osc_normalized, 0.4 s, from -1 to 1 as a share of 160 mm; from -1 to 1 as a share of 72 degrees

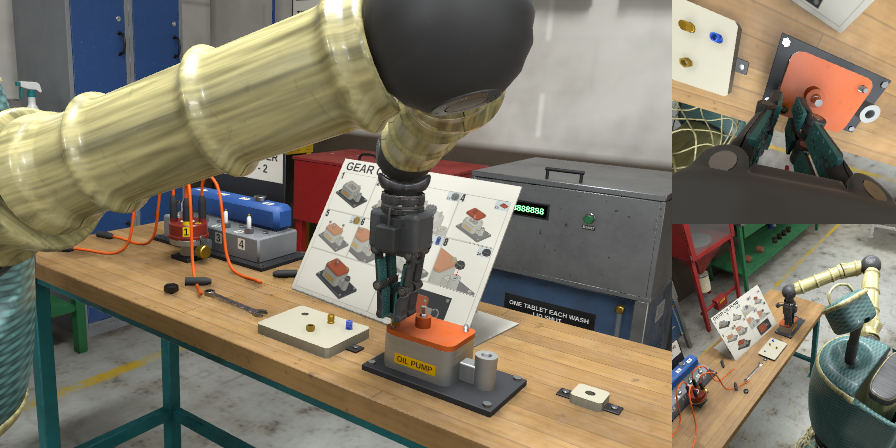R 621 -332 107, 0 0 -100, 23 -97 0, 16. Camera -68 -945 447, 66 72 -23, 74 -67 3

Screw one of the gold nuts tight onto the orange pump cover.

[-0.003, 0.001, -0.069, -0.001, 0.000, 0.155, 0.96]
